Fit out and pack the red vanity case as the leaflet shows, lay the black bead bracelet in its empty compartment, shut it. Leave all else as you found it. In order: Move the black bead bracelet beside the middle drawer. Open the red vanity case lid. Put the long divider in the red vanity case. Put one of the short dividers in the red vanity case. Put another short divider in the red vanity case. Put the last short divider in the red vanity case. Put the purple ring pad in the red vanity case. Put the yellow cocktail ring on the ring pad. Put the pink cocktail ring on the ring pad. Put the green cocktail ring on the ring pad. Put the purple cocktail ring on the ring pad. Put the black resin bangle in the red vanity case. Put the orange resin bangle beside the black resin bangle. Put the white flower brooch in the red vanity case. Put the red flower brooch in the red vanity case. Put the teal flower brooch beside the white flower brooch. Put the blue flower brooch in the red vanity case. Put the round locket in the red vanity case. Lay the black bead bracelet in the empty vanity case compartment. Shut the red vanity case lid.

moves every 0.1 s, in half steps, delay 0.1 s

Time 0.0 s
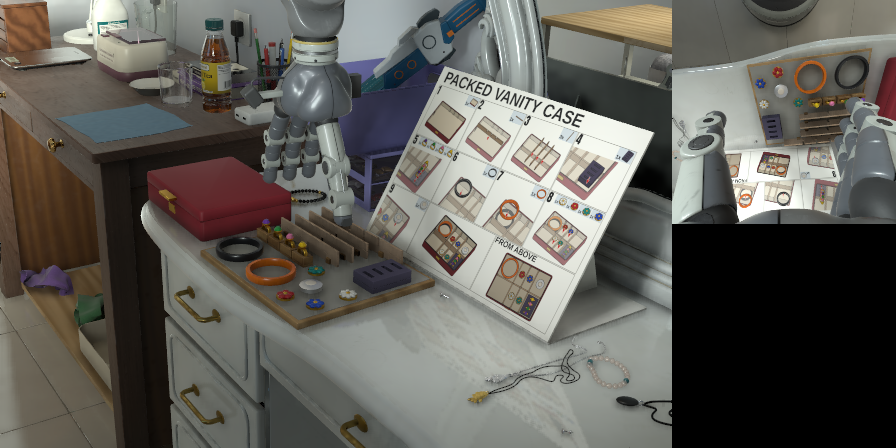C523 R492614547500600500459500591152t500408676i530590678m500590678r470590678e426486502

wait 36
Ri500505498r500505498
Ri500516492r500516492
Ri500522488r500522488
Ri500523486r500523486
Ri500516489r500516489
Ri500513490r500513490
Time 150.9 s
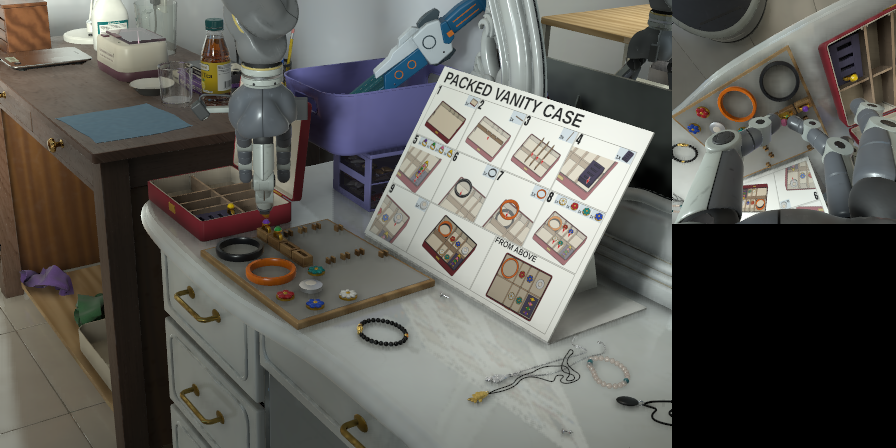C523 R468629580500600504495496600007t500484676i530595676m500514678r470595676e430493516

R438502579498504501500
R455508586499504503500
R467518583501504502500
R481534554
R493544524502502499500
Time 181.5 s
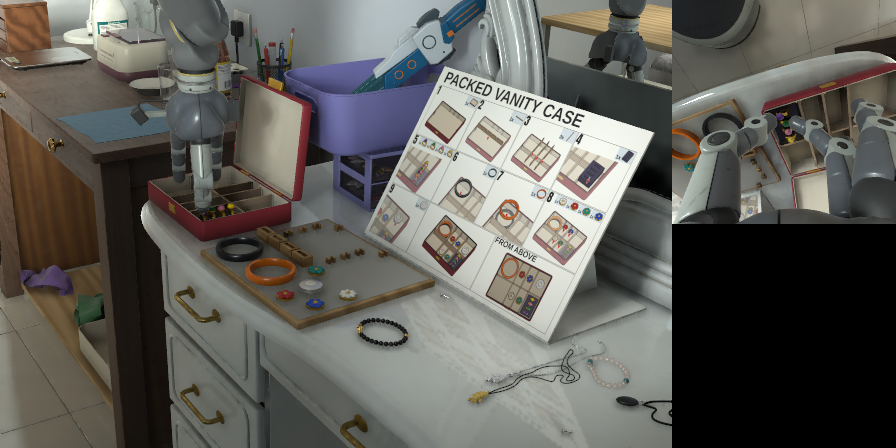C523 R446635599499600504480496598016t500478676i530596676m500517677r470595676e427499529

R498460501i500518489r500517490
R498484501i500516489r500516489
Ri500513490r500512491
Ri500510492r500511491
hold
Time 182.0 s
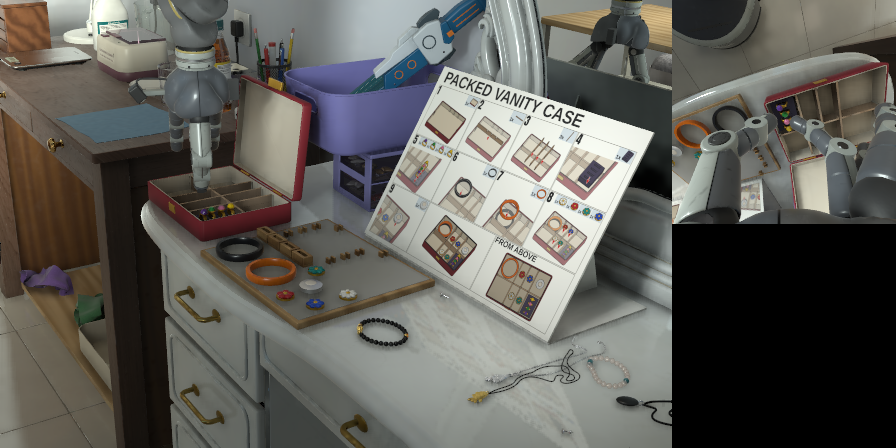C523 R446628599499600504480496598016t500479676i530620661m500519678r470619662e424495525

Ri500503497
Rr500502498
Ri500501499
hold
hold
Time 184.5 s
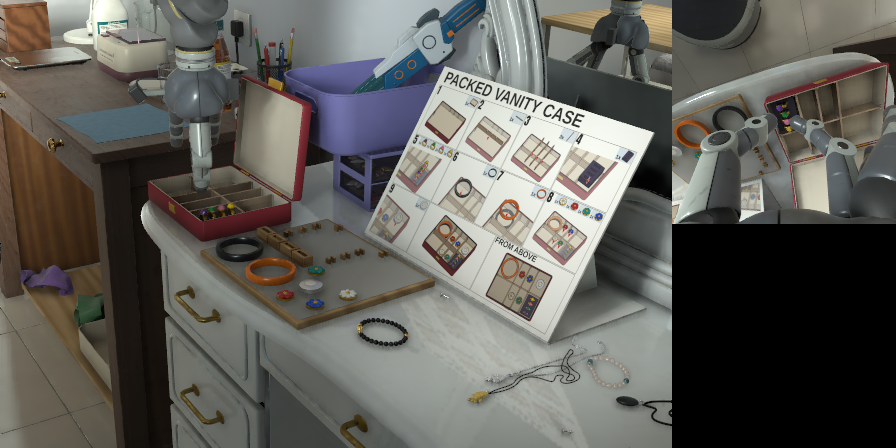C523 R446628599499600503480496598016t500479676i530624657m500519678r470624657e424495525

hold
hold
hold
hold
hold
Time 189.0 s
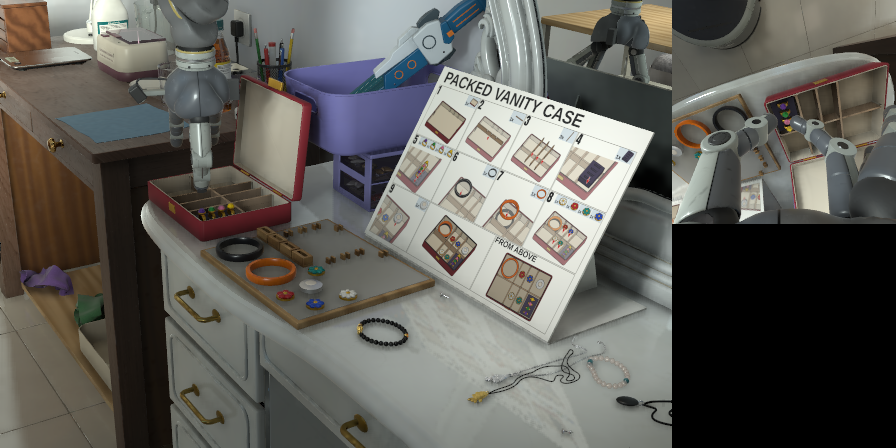C523 R446628599499600503480496598016t500479676i530624657m500519678r470624657e424495525

hold
hold
hold
hold
hold
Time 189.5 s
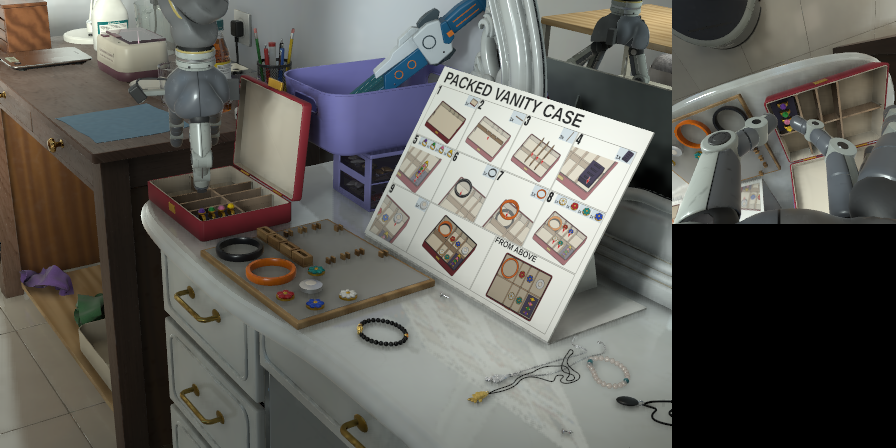C523 R446628599499600503480496598016t500479676i530624657m500519678r470624657e424495525

hold
hold
hold
Rt500498501m500502501
Rt500484506m500516505
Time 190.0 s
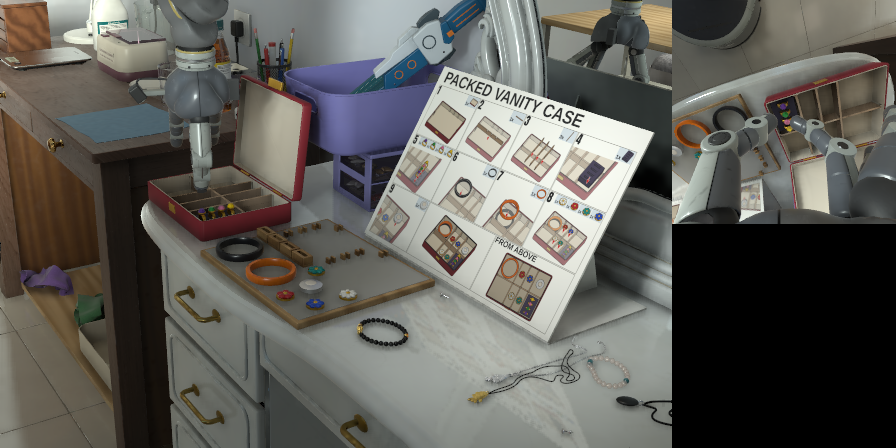C523 R446628599499600503480496598016t500479676i530624657m500519678r470624657e424495525

Rt500459507m500541506
Rt500441502m500555501
Rt500444496m500556495
Rt500464493
Rt500480494
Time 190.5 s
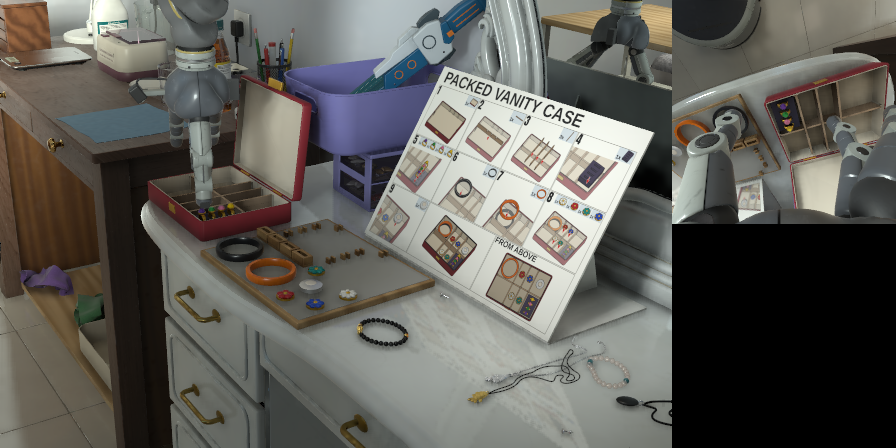C523 R446628599499600503480496598136t500421681i530624657m500580681r470624657e424495525

Rt500489496
hold
Rt500498499
hold
R501502494500494500500t500507500m500493500
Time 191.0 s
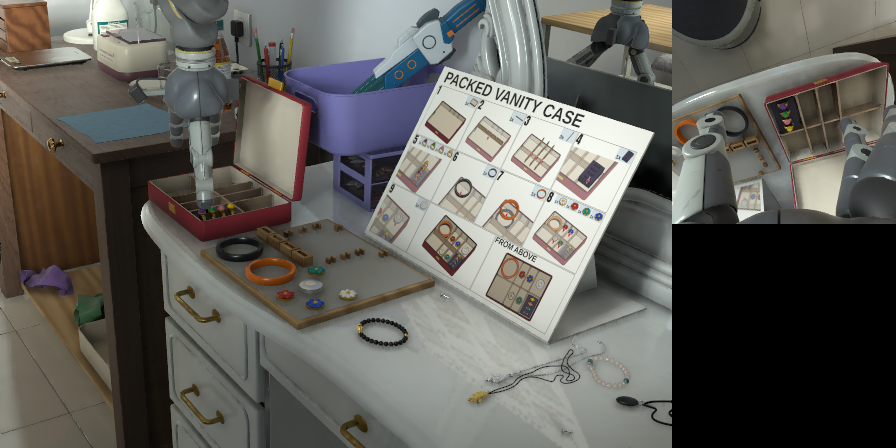C523 R446628599499600503480496598152t500407676i530624657m500590679r470624657e424495525

R508508483500478500500t500512500m500488500
R514512471499460498500
R518518459499446498500t500509499m500491499
R517520454499438498500t500508499m500490499e535506469
R519520453499436498500t500507499m500490499e535506469
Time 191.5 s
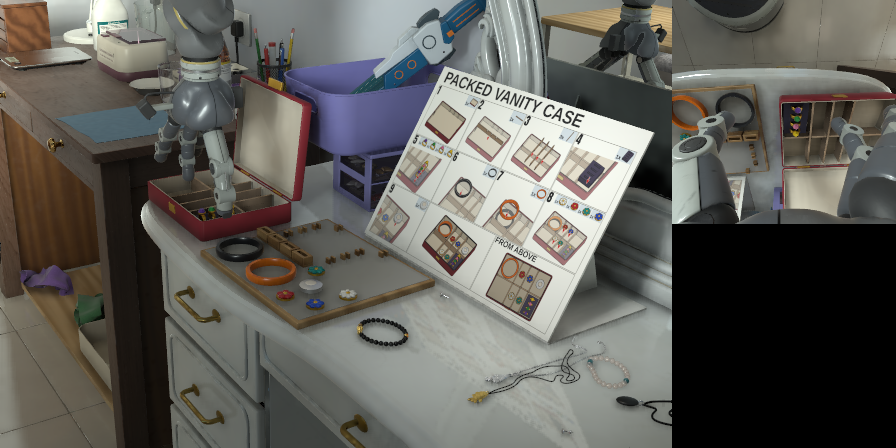C523 R449631592499600503448497585131t500421676i530624657m500576679r470624657e428495522

R522520454497436499500t500507500m500489500
R518520456497438499500t500507500m500488500
R518518459499446498500t500507500m500488500
R513514467499458498500t500508500m500488500
R510510479499470498500t500508500m500488500
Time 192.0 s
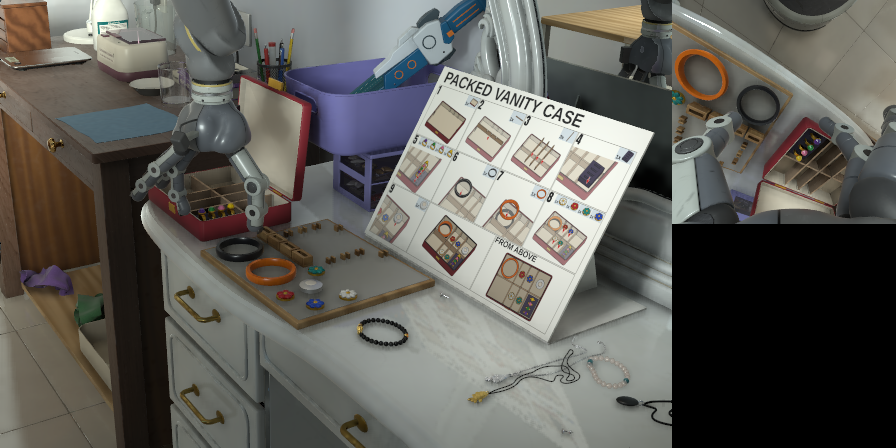C523 R455637579500600501408499539101t500432676i530624657m500556678r470624657e437497513

R503506491t500509500m500488497
Rt500509500m500488492
Rt500510500m500487485
Rt500510499m500488485
Rt500509500m500490490
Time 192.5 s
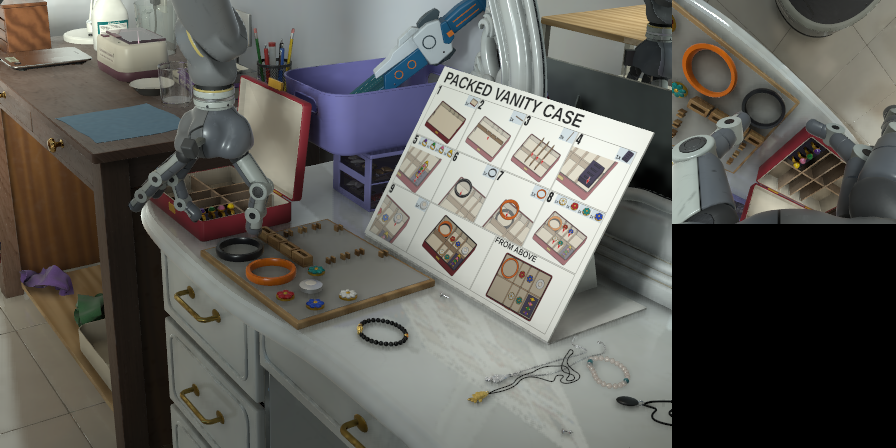C523 R456638578500600500406500534068t500444676i530624657m500535664r470624657e437497512

Rt500511494m500490496
Rt500512489m500489499
Rt500512485m500488500
Rt500513486m500495500
Rt500510491m500495500
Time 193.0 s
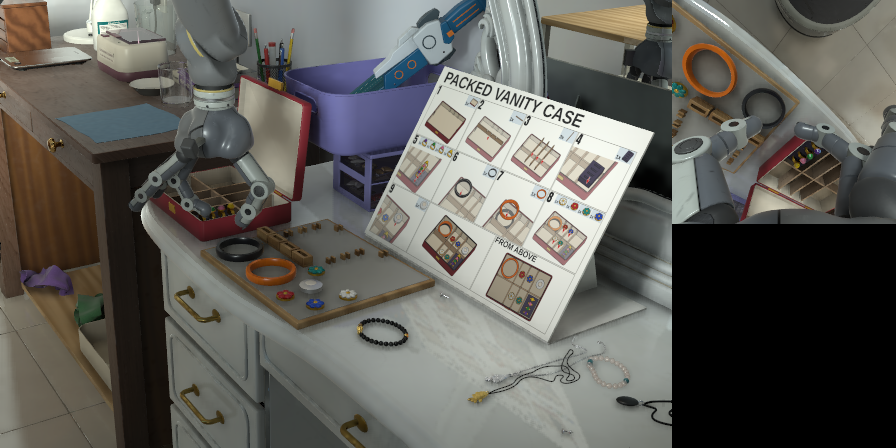C523 R456638578500600500406500534037t500461664i530624657m500521660r470624657e437497512

Rt500508496m500496500
Rt500505500
Rt500505501m500498500
Rt500507501
hold
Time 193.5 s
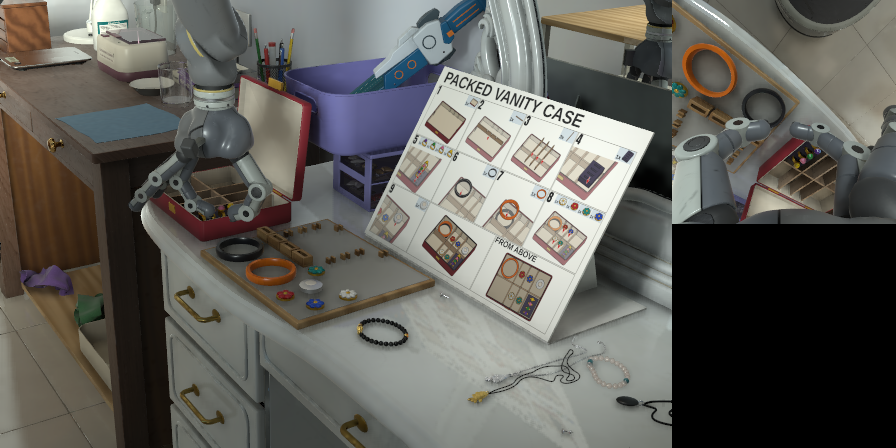C523 R456638578500600500406500534021t500473658i530624657m500517660r470624657e437497512

Rt500506500
Rt500505500
Rt500505500
Rt500501499i500499501m500497499r500499501
Rt500501500i500501500m500500499r500501500
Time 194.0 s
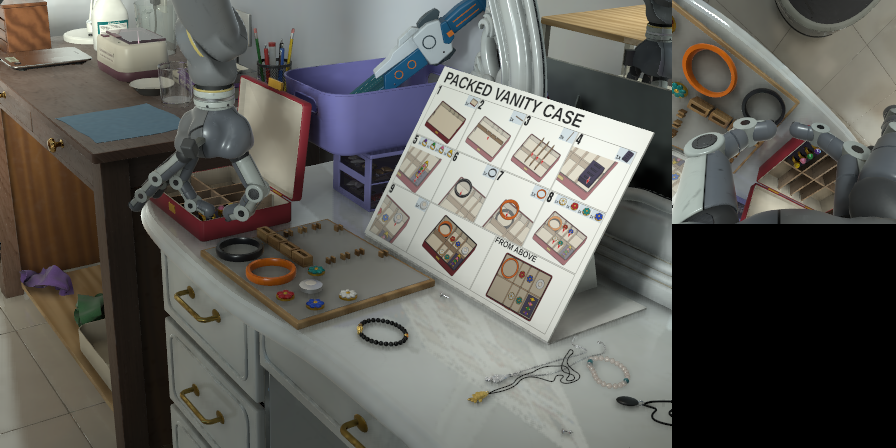C523 R456638578500600500406500534014t500479658i530624657m500517660r470624657e437497512

Rt500501500m500501500
hold
hold
hold
hold
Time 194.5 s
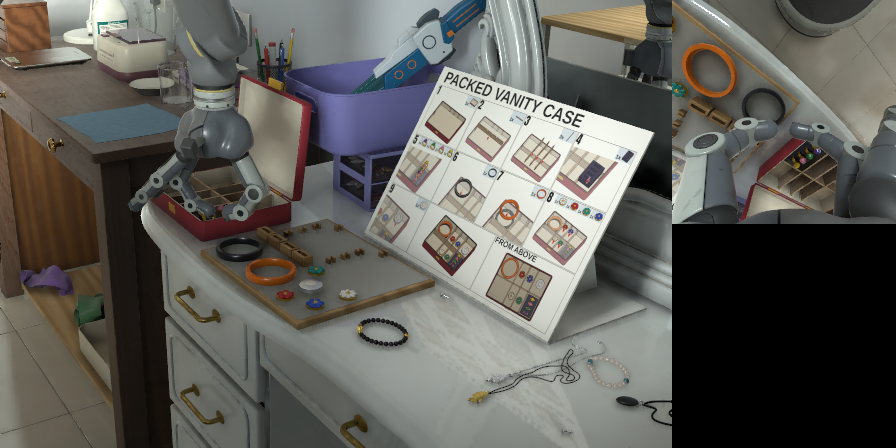C523 R456638578500600500406500534013t500480658i530625656m500517660r470625656e437497512

hold
hold
hold
hold
hold
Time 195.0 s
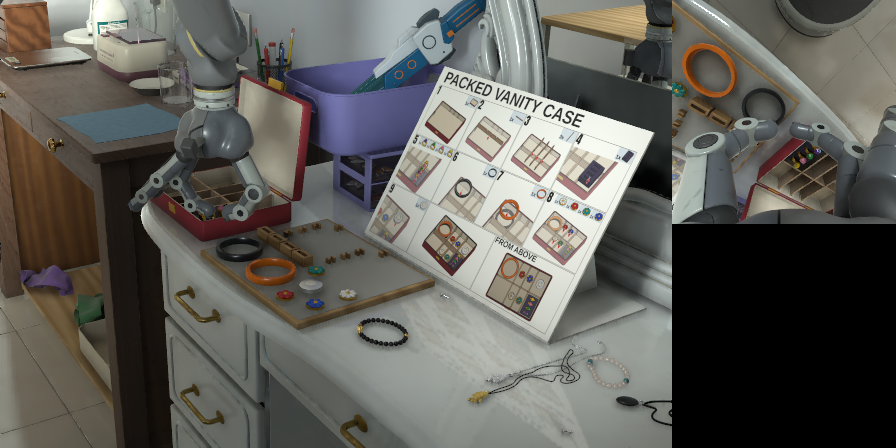C523 R456638578500600500406500534013t500480658i530625656m500517660r470625656e437497512

hold
hold
hold
hold
hold
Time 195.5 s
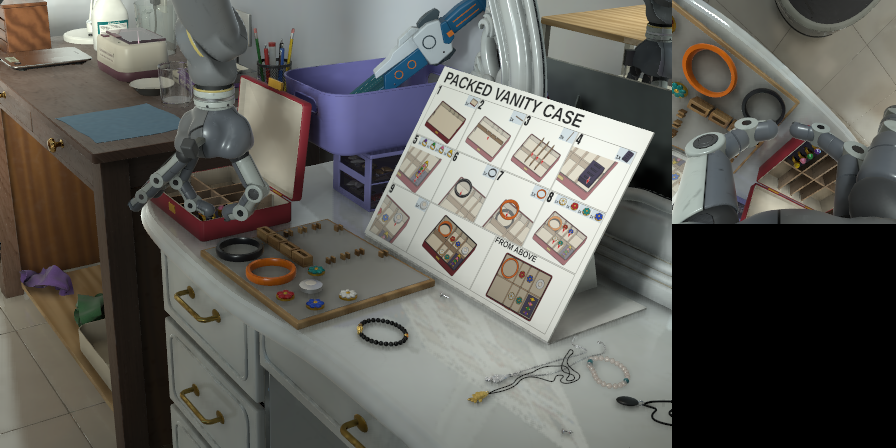C523 R456638578500600500406500534013t500480658i530625656m500517660r470625656e437497512

hold
hold
hold
hold
hold
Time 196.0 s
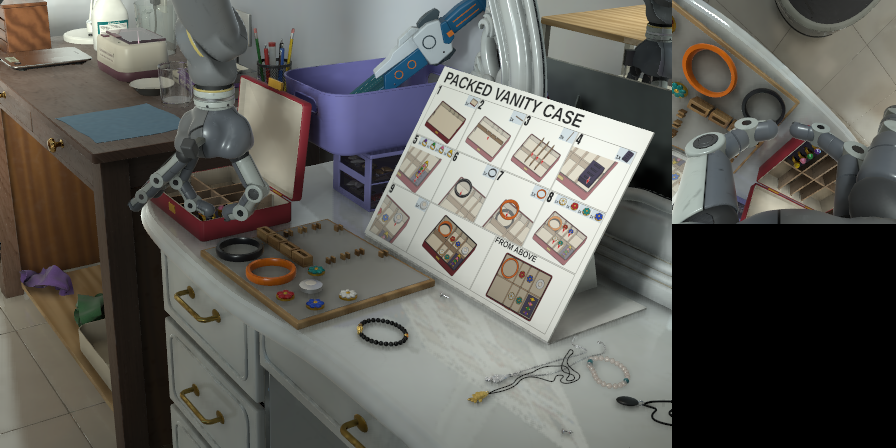C523 R456638578500600500406500534013t500480658i530625656m500517660r470625656e437497512

hold
hold
hold
hold
hold
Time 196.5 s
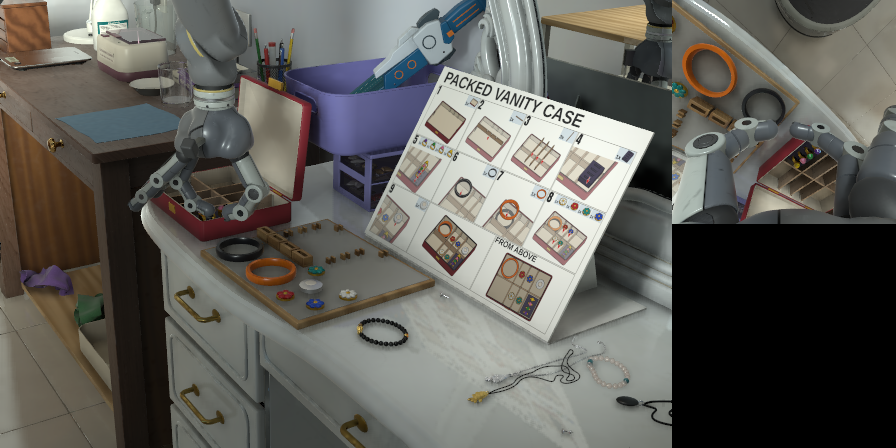C523 R456638578500600500406500534013t500480658i530625656m500517660r470625656e437497512

hold
hold
hold
hold
hold
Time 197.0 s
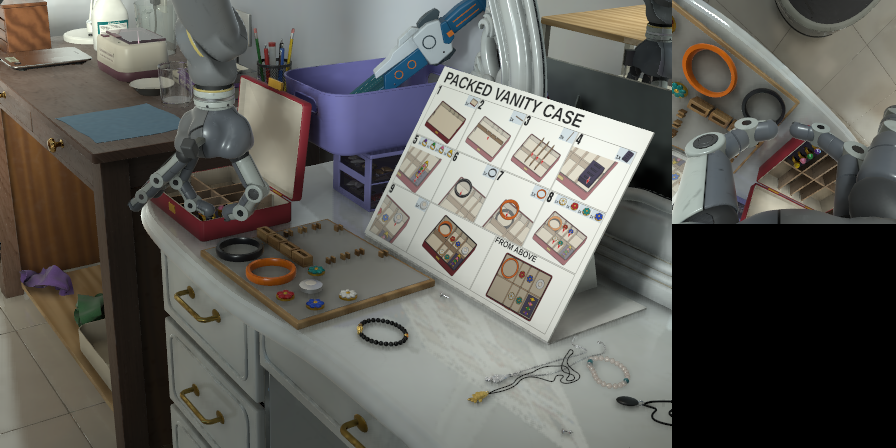C523 R456638578500600500406500534013t500480658i530625656m500517660r470625656e437497512

hold
hold
hold
hold
hold
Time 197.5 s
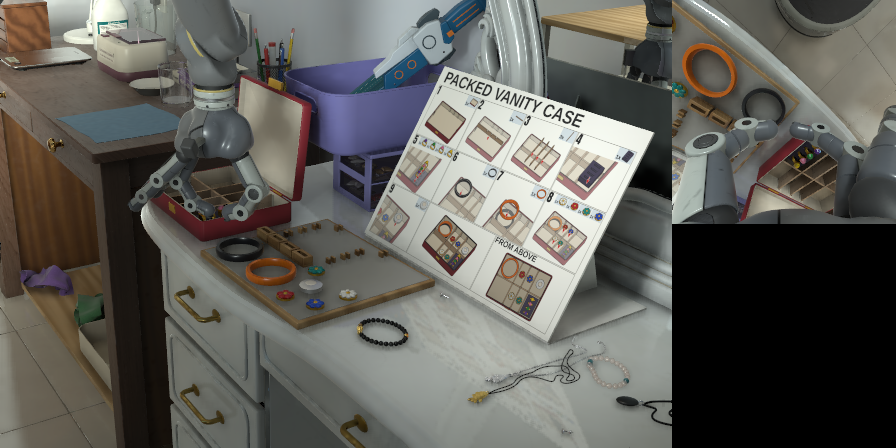C523 R456638578500600500406500534013t500480658i530625656m500517660r470625656e437497512

hold
hold
hold
hold
hold
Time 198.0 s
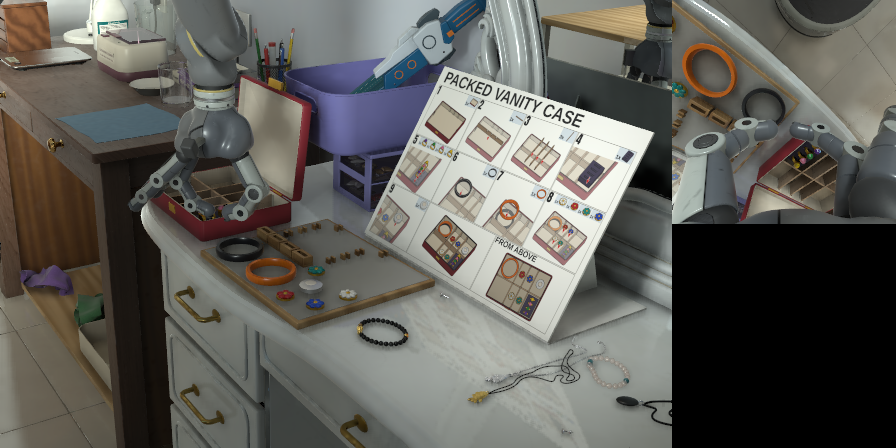C523 R456638578500600500406500534013t500480658i530625656m500517660r470625656e437497512

hold
hold
hold
R500522500
R500544500
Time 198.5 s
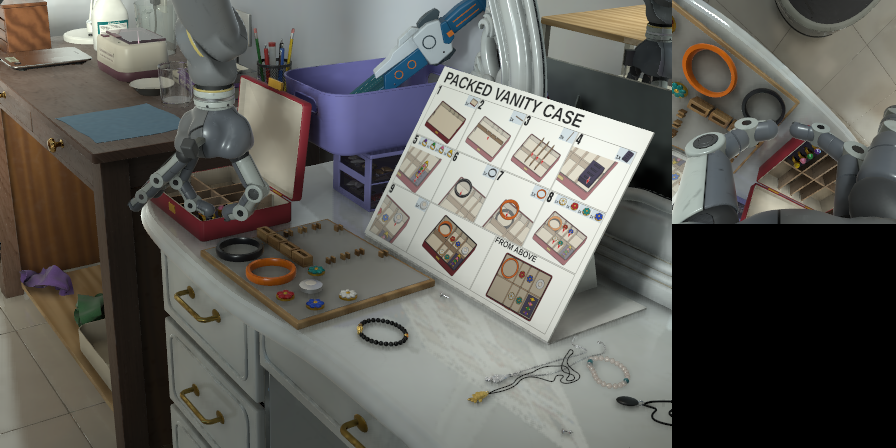C523 R456640578500600500406500534013t500480658i530625656m500517660r470625656e438498513

R500550500
R500544500500498500500
R498532501
R500522500
hold
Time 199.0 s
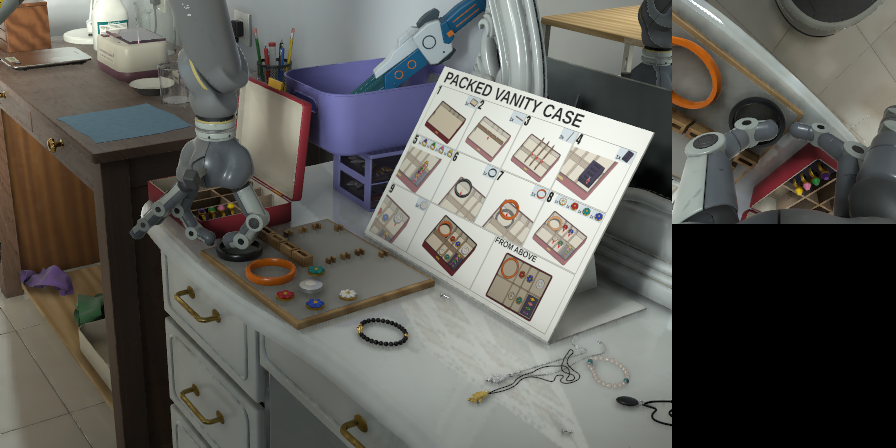C523 R456650578500600500406500533013t500480658i530625656m500517660r470625656e442504517

R499502498
hold
hold
hold
hold
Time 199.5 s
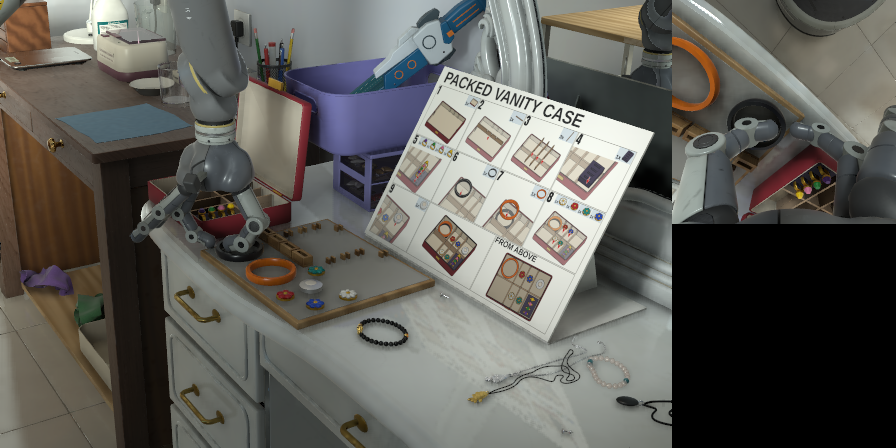C523 R456651578500600500406500533013t500480658i530625656m500517660r470625656e442504518

hold
hold
hold
hold
hold
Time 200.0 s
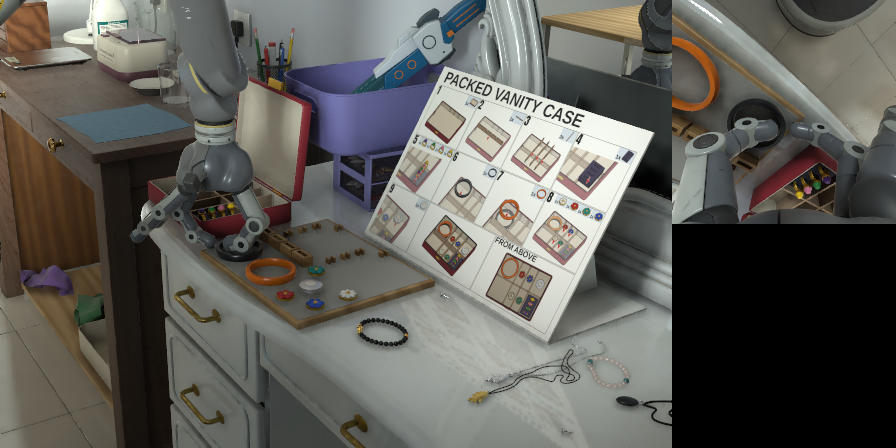C523 R455651578500600500406500533013t500480658i530625656m500517660r470625656e442504518

hold
hold
hold
Rt500504500m500497500
Rt500505500m500495500
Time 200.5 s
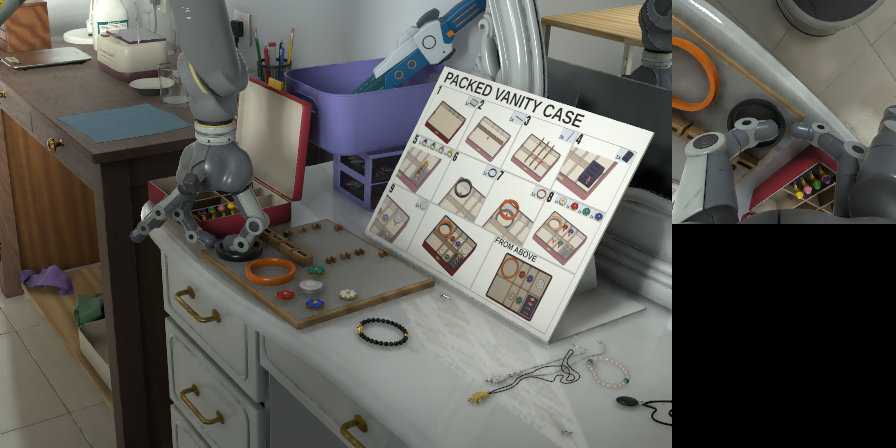C523 R455651578500600500406500533013t500480658i530625656m500517660r470625656e442504518

Rt500505500
Rt500504500m500495500
Rt500504500m500495500
Rt500499500m500499500
Rt500501498i500498502m500497498r500497502
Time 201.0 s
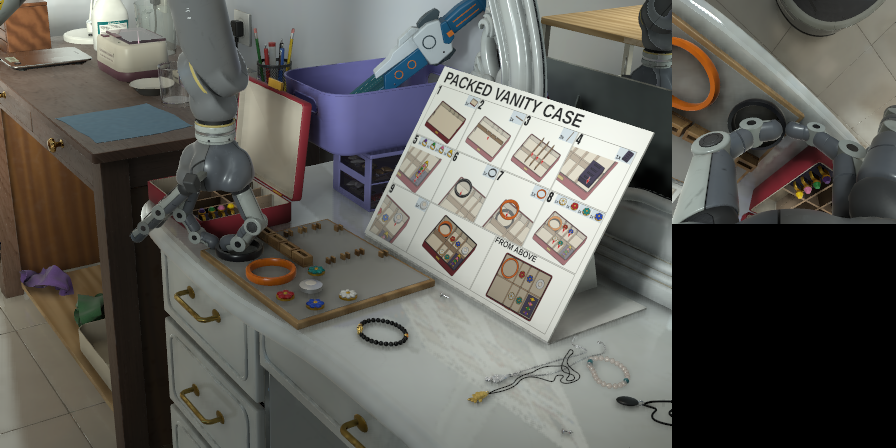C523 R455651578500600500406500533003t500486659i530625656m500512661r470625656e442504518

Ri500494505m500496497r500493506
Rt500503498i500492506m500495497r500493506
Ri500493506m500496498r500492506
Ri500492506r500492506
Ri500492506r500492506
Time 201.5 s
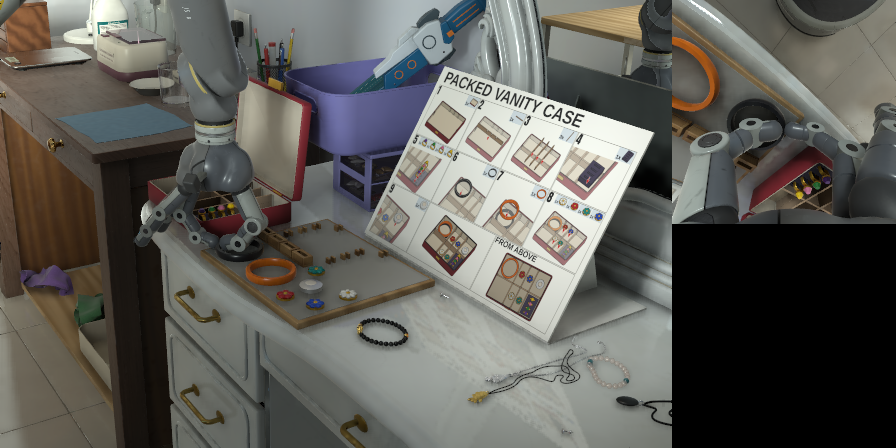C523 R455651578500600500406500533002t500485658i530617664m500511660r470615665e442504518

Rr500492505
Ri500494504r500492505
hold
R500496500i500496503r500495503
R500488500
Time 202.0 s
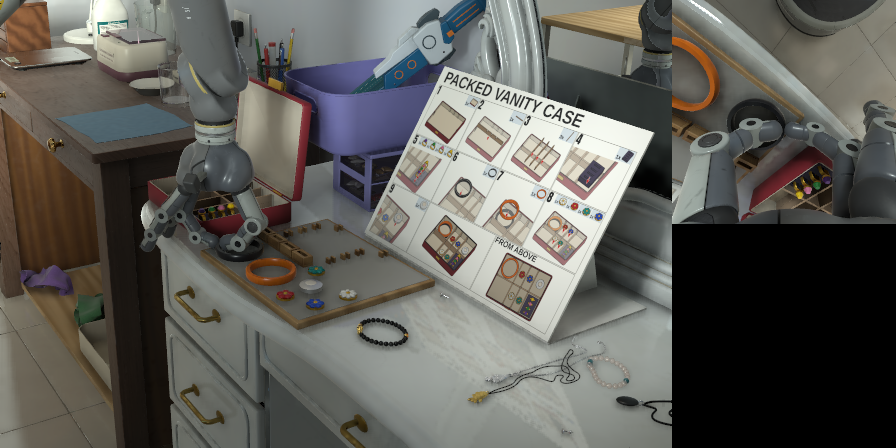C523 R455651578500600500406500533002t500485658i530608670m500511660r470606671e442504518

R500482500
R500480500i500501499
R500474500
R502460499
R502448499i500499500
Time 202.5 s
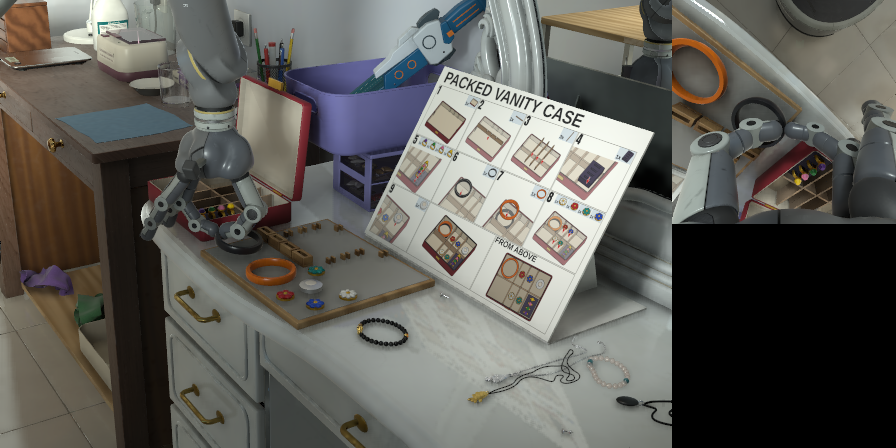C523 R456643578500600500406500533002t500485658i530608670m500511659r470603672e439500514

R500442500i500497501
R500454500
R500476500i500497502
hold
hold
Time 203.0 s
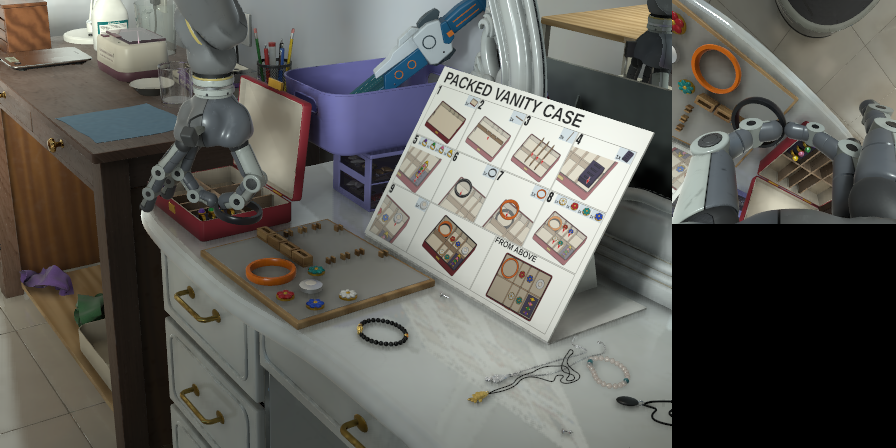C523 R456633578500600500406500533002t500485658i530604672m500511659r470603672e436495510

hold
hold
hold
hold
hold
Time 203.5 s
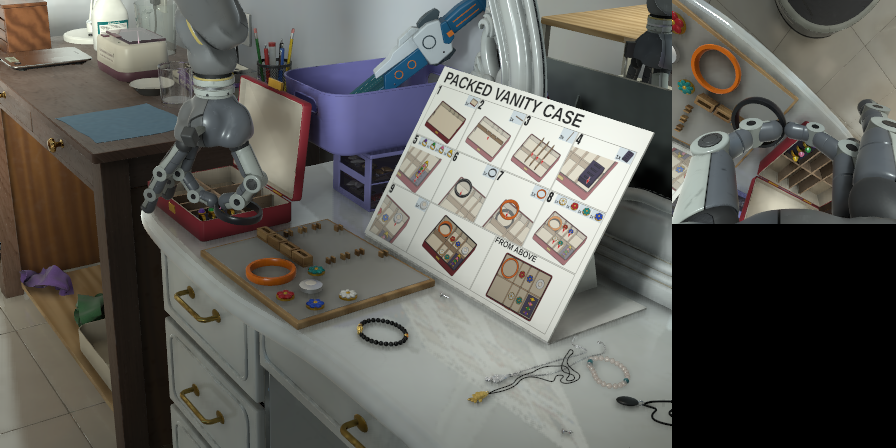C523 R456634578500600500406500533002t500485658i530603673m500511659r470603672e436495510

hold
hold
hold
hold
hold
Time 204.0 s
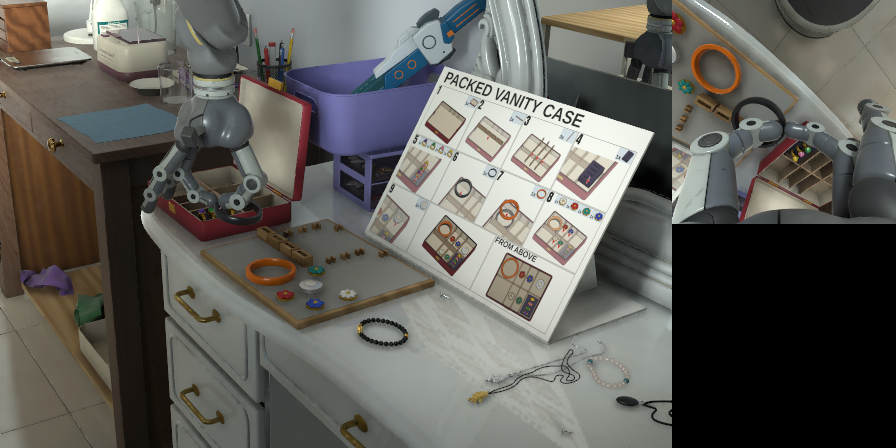C523 R456634578500600500406500533002t500485658i530603673m500511659r470603672e436495510

hold
hold
hold
hold
R494498538501508502500
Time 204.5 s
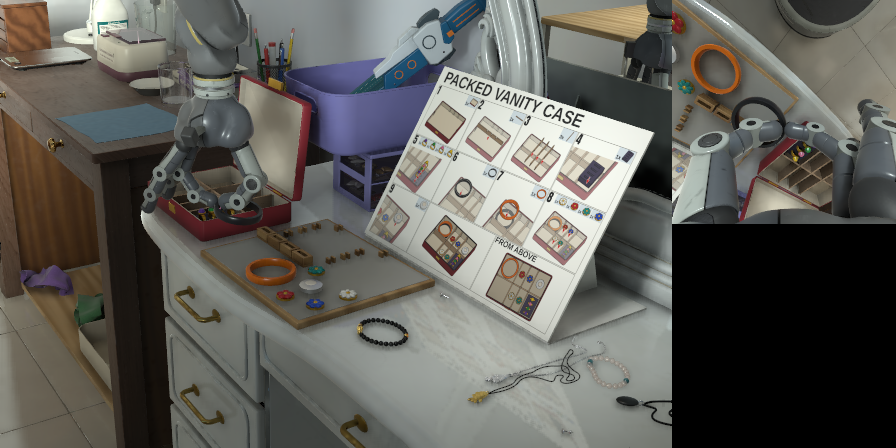C523 R456634578500600500406500533002t500485658i530603673m500511659r470603672e436495510

R489494576503514505500
R484494598503516508500
R483494603504518509500
R485494605506520508500
R485494605506520508500
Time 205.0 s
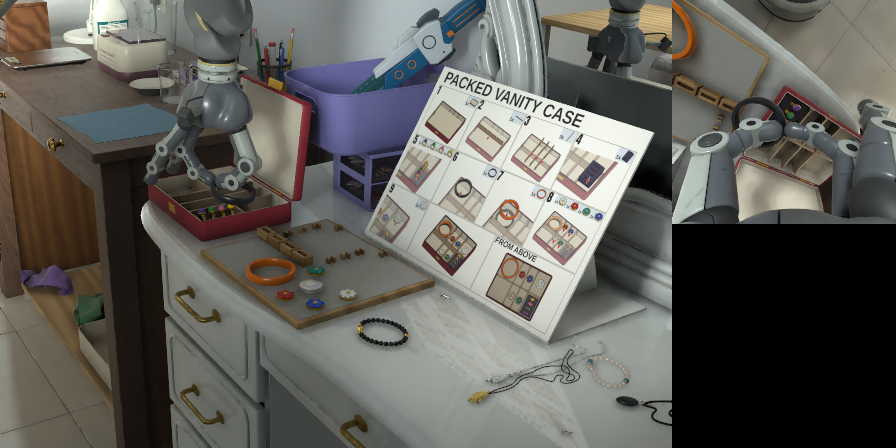C523 R452632601494600503412493546002t500485658i530603673m500511659r470603672e438502520

R485492605506518508500
R485492605507518507500
R485494605507520507500
R483494603506520508500
R485496602506518508500
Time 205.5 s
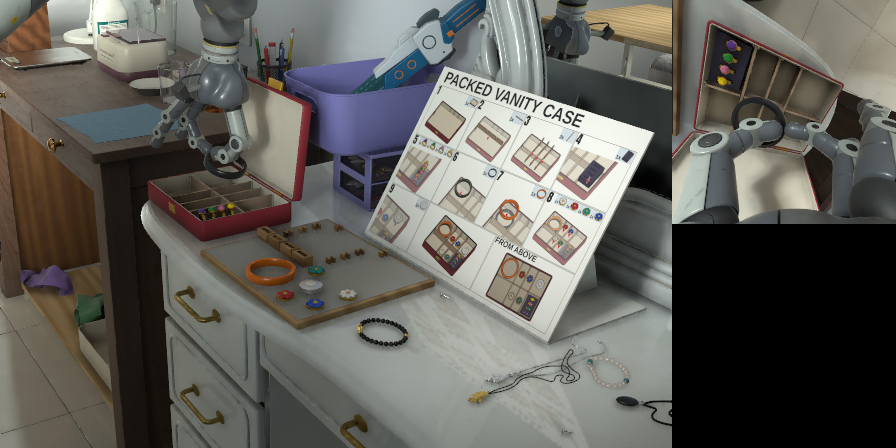C523 R447630631487599509423484562002t500485658i530603673m500511659r470603672e438515537

R486504597507518507500
R490526567505512504500
R495544535504506502500
R499532513
hold
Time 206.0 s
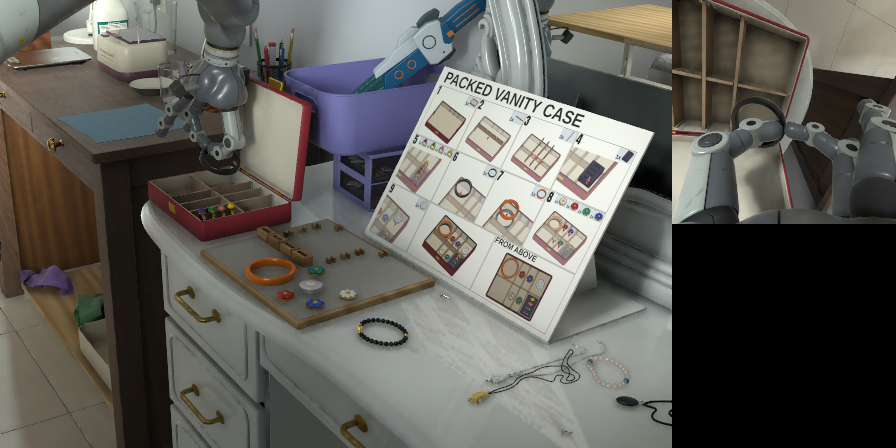C523 R444637650483598514432478570002t500485658i530603673m500511659r470603672e435532551

R501500497
R502500499502500499500
hold
hold
hold
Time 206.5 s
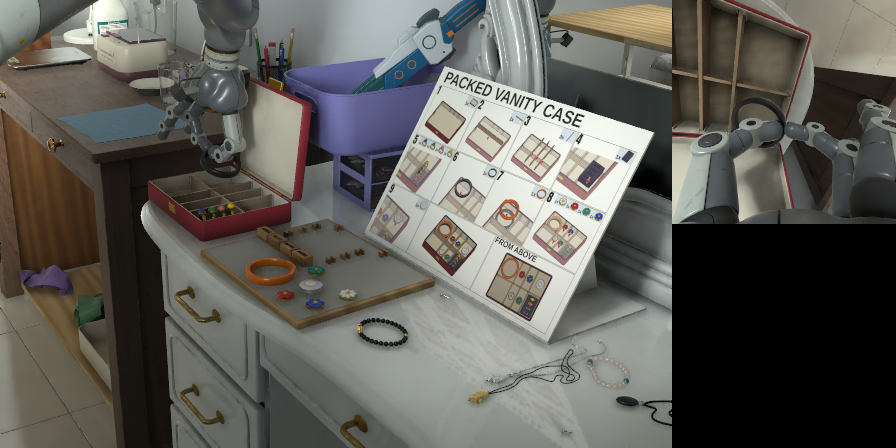C523 R444637649483598515432478570002t500485658i530603673m500511659r470603672e435532550

hold
hold
hold
hold
hold
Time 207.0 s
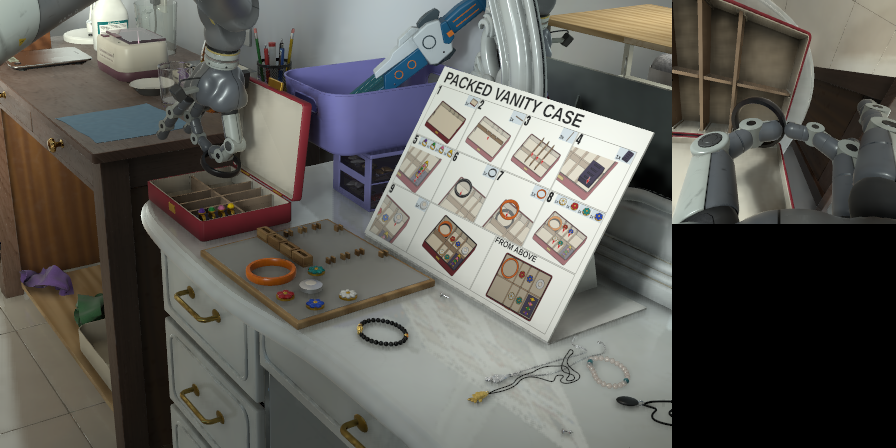C523 R444637649483598515432478570002t500485658i530603673m500511659r470603672e435531550

hold
hold
R500520500498500501500
R501540502
R501542502498500501500
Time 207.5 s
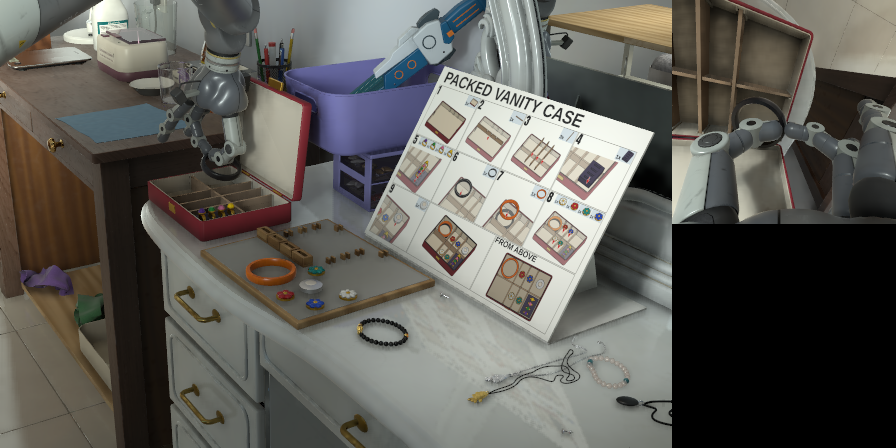C523 R444640649483598514432478570002t500485658i530603673m500511659r470603672e435533551

R500526500
R499512498
hold
R500500500
hold
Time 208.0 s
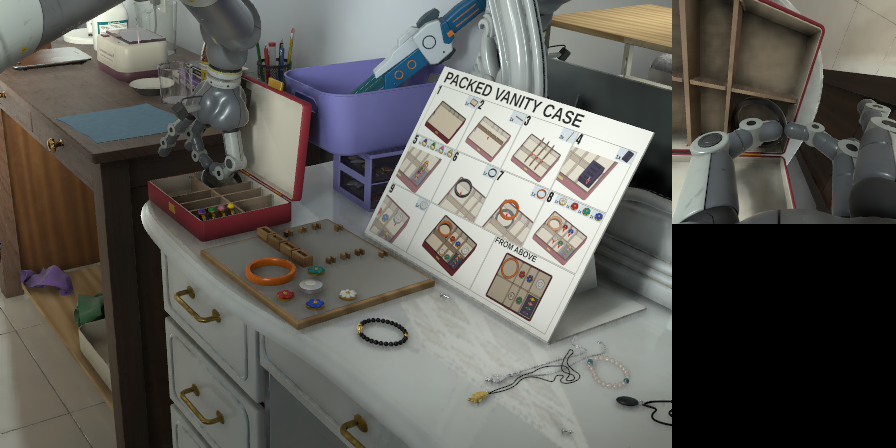C523 R444645650483598514432478570002t500485658i530603673m500511659r470603672e435537552

hold
hold
hold
Rt500502499m500498499
Rt500501500m500499500
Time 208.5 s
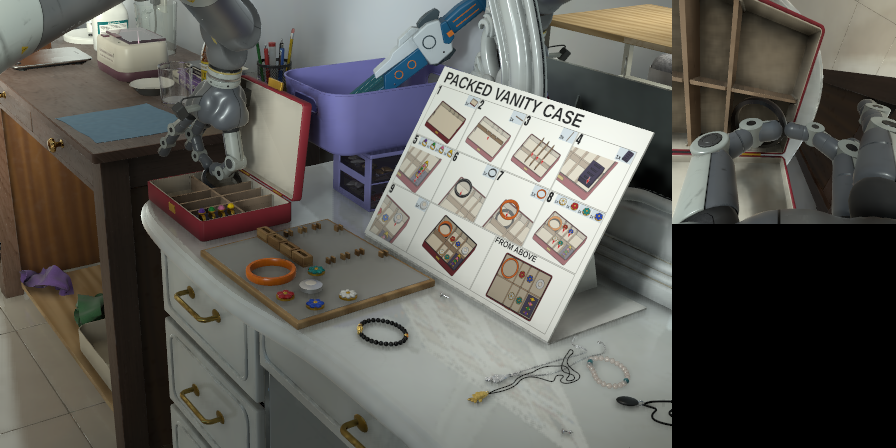C523 R444645650483598514432478570002t500485658i530603673m500511659r470603672e435537552

Rt500499500m500501500
Rt500497500m500503500
Rt500496500m500504500
Rt500496500
Ri500508495m500503500r500508495
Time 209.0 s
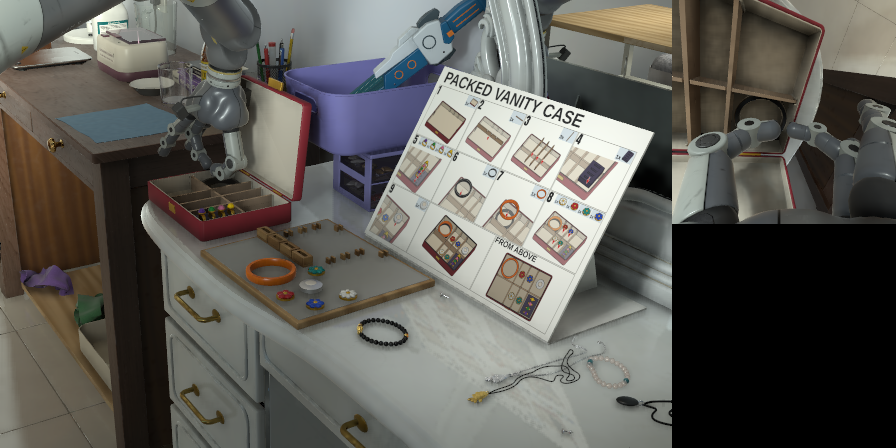C523 R444645650483598514432478570008t500483658i530603673m500514660r470603672e435537552

Rt500499500i500515490m500502500r500515490
Ri500516489r500516489
Ri500513490m500501500r500513491
Ri500508493r500508493
Ri500505496r500505496
